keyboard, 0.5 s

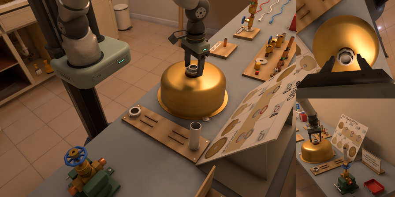R 135 448 659, 0 100 0, -43 0 90, 70. Camera 584, -7 67 74, 100 10 0

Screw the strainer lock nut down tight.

> f1 w1 q64
